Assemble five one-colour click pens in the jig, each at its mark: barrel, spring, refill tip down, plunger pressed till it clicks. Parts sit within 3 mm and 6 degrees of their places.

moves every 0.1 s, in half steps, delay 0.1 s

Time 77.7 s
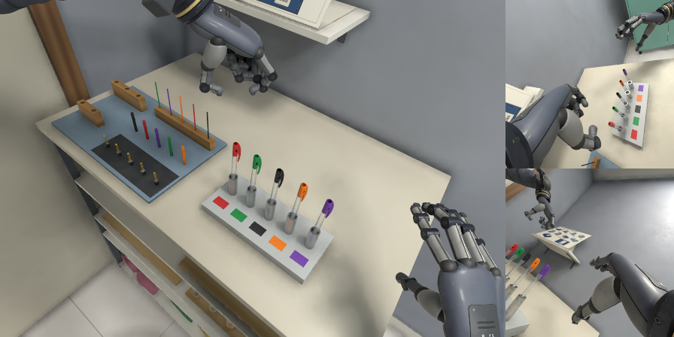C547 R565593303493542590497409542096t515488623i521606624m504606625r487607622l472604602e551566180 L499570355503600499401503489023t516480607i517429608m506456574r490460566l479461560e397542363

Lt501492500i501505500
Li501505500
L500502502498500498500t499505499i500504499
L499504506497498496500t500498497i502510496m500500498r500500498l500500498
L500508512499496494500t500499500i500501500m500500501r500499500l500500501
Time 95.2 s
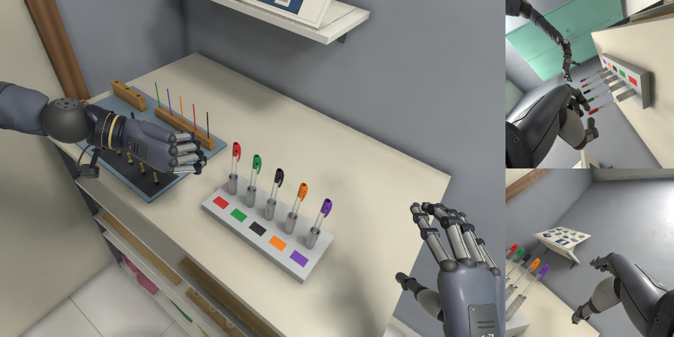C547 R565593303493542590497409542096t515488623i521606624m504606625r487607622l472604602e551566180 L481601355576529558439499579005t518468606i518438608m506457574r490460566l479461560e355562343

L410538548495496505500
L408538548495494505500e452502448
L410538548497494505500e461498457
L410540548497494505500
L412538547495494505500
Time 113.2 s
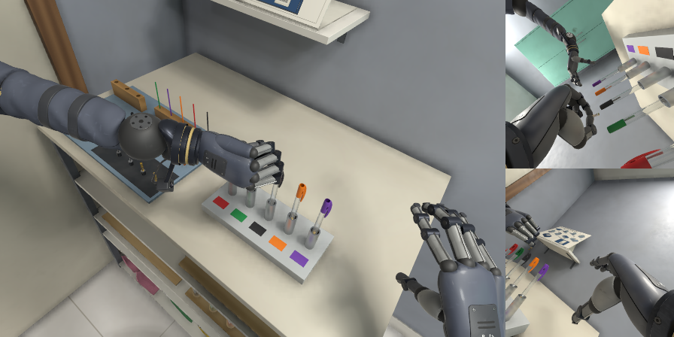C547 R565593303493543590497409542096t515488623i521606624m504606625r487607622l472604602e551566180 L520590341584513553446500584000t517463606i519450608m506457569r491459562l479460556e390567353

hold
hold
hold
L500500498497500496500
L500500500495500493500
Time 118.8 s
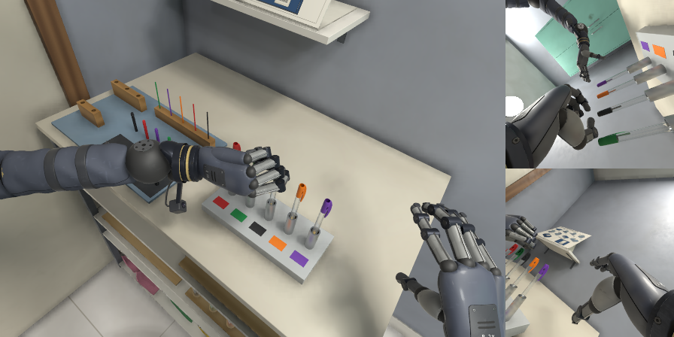C547 R565593303493542590497409542096t515488623i521606624m504606625r487607622l472604602e551566180 L519590340585502552448520583005t517468606i518439608m506457574r490460566l479461559e385592328

L420498532496496515500
L410506535496496517500
L410520535496496515500
L416538533496496515500
L420550530498494514500
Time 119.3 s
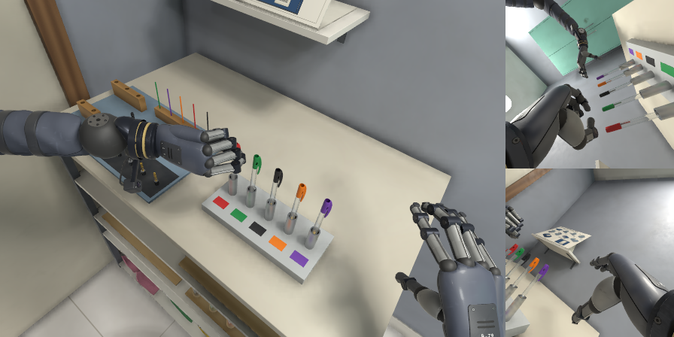C547 R565593303493542590497409542096t515488623i521606624m504606625r487607622l472604602e551566180 L499592348583514555444515581005t517468606i518439608m506457574r490460566l479461559e368581335

L420550532498494514500
L418552532496494515500
L418550534496496515500
L418552534498496514500e453482472
L420552534498494516500e458482474
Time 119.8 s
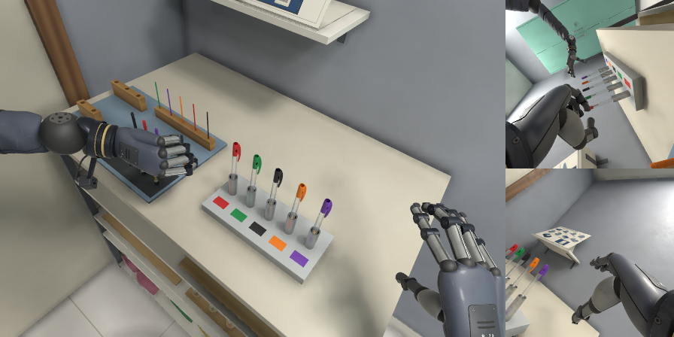C547 R565593303493542590497409542096t515488623i521606624m504606625r487607622l472604602e551566180 L475607358577528558438509578005t517468606i518439608m506457574r490460566l479461559e349575326

L420550532496494517500
L420548532496496515500
L427546529498496512500
L439540525498496512500
L456528519499496510500
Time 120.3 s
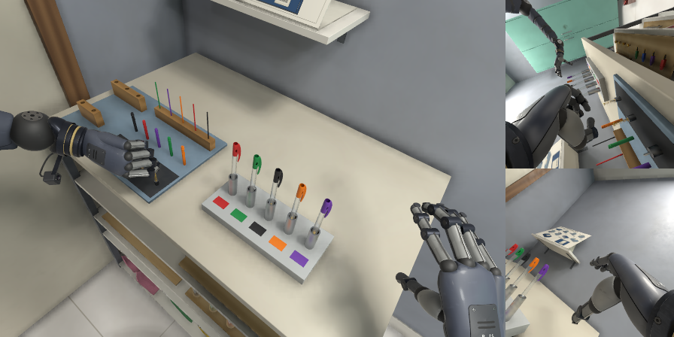C547 R565593303493542590497409542096t515488623i521606624m504606625r487607622l472604602e551566180 L456619366571538560434503575005t517468606i518439608m506457574r490460566l479461559e342571322

L471518510499498506500
L487510506
hold
L500500500
hold
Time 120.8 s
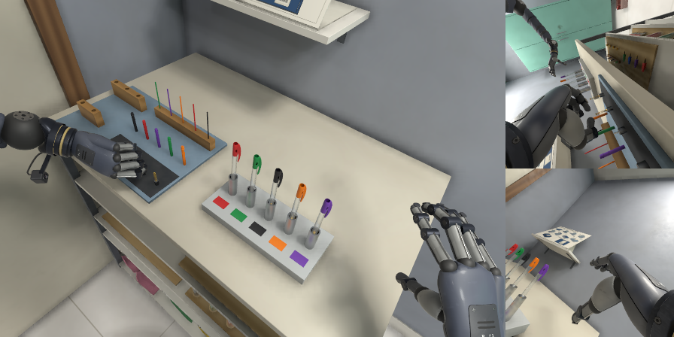C547 R565593303493543590497409542096t515488623i521606624m504606625r487607622l472604602e551566180 L449624368568542560433500575005t517468606i518439608m506457574r490460566l479461559e340569321

hold
L500508500500498500500
L500516500
L498522498
L500520500
L500512500
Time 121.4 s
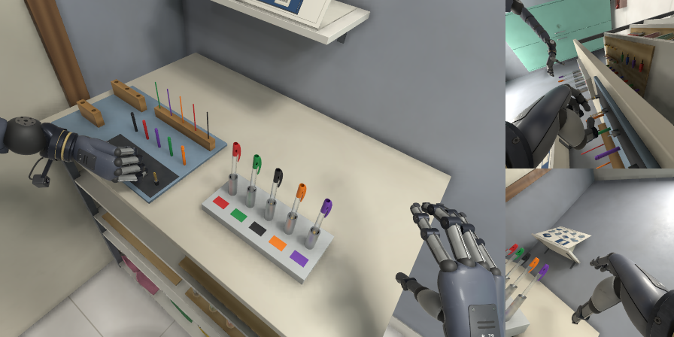C547 R565593303493543590497409542096t515488623i521606624m504606625r487607622l472604602e551566180 L449628368567542561433500574005t517468606i518439608m506457574r490460566l479461559e341572320

hold
hold
Lt500496500i500504500
Lt500495500i500505500
Li500505500
Li500505500
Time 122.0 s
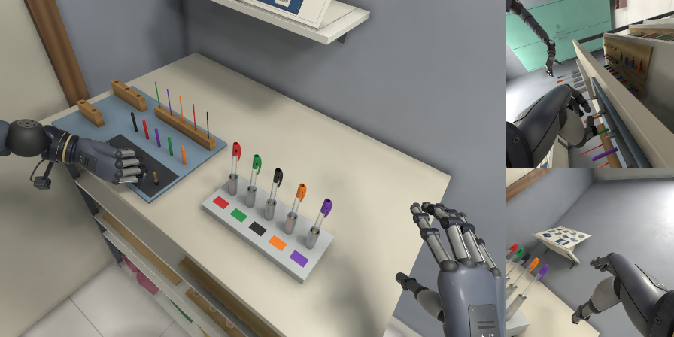C547 R565593303493542590497409542096t515488623i521606624m504606625r487607622l472604602e551566180 L449629369567542561433500574000t517464606i518442608m507457574r490460566l479461559e341572320

Li500505500
Lt500499500i500505500
Lt500498500i500503500
Lt500501500i500501499
Lt501499499i501502498m500500499r500500499l500500499
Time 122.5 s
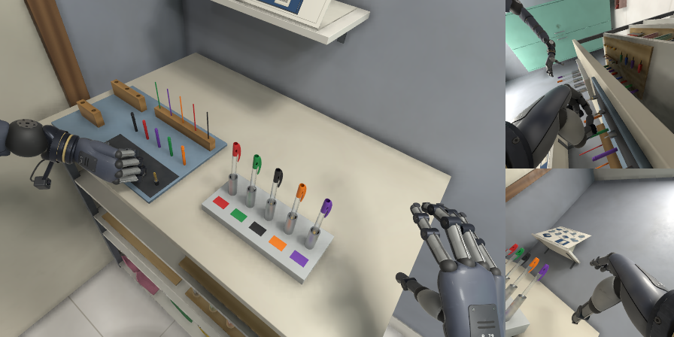C547 R565593303493542590497409542096t515488623i521606624m504606625r487607622l472604602e551566180 L449628368567542561433500574000t517462607i519447609m507457574r490460566l479461559e341572320

Lm500500497r500500497l500500498
Lt500498499i500502499
L500494500m500500497r500500497l500500498
L500488500r500499498
L500480500
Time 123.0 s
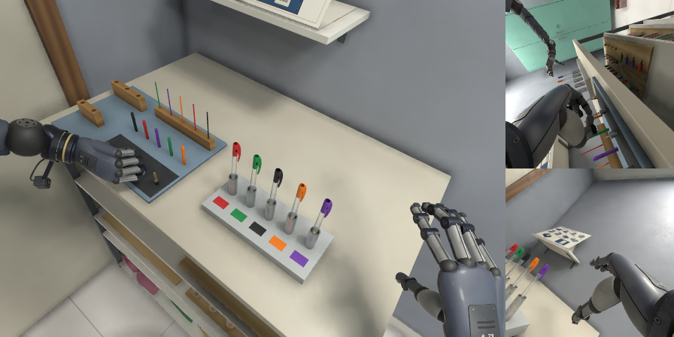C547 R565593303493542590497409542096t515488623i521606624m504606625r487607622l472604602e551566180 L449628369567542561433500574000t517463607i519448608m507457571r490460562l478461557e341572320

L500476500
L500484498
Lm500499499
hold
hold
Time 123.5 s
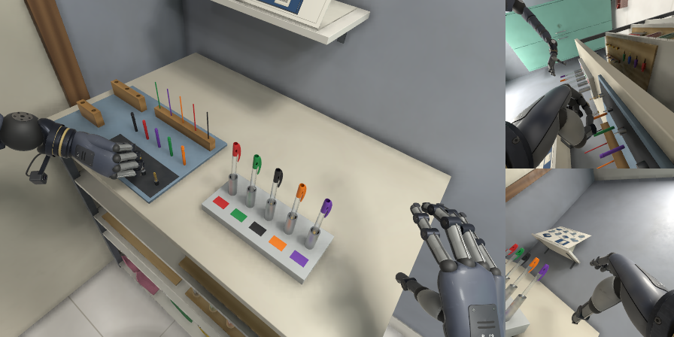C547 R565593303493542590497409542096t515488623i521606624m504606625r487607622l472604602e551566180 L449624368567542561433500574000t517462606i519449607m507456569r490459562l478461556e340569321

L508482499
L521464495502502498500
L546456485505504495500
L571456477507506493500
L587454473507506491500
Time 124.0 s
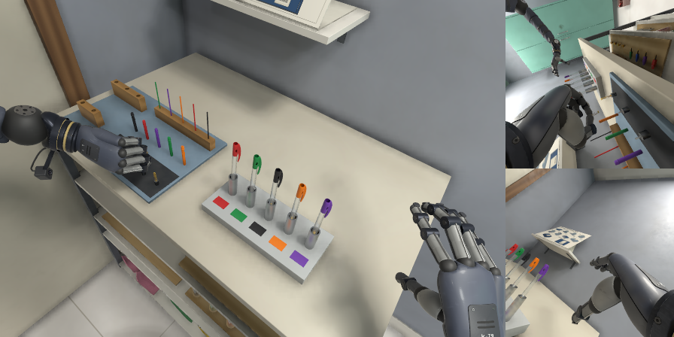C547 R565593303493542590497409542096t515488623i521606624m504606625r487607622l472604602e551566180 L456617366569539561434500575000t517462606i519449607m507456569r490459562l478461556e340567324

L591452470506508489500
L593452470508508489500
L593452470508508489500
L591452470508508489500
L590452468508508489500
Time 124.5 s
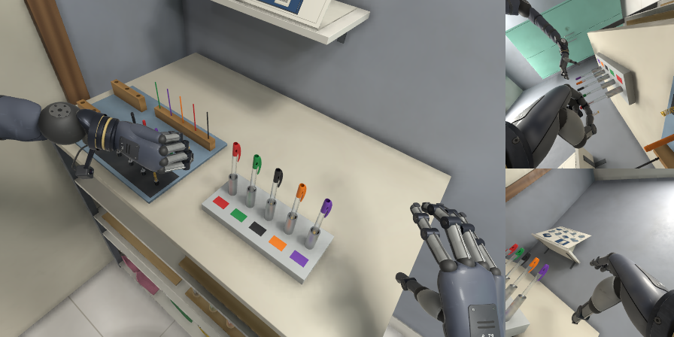C547 R565593303493543590497409542096t515488623i521606624m504606625r487607622l472604602e551566180 L483603357577526558440500580000t517462606i519449607m507456569r490459562l478461556e356570337

L593452470508508489500
L591454470508508489500
L585460473507508491500
L575466475507508491500
L556476482
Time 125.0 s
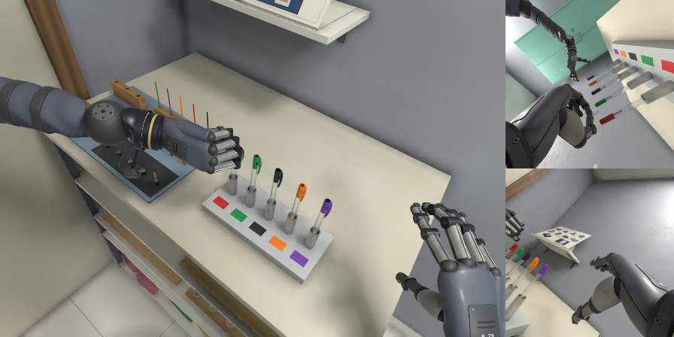C547 R565593303493543590497410542096t515488623i521606624m504606625r487607622l472604602e551566180 L506591350583514554445500584000t517462606i519449607m507456569r490459562l478461556e376568349

L536488487504504497500
L518494495502502498500
hold
hold
hold
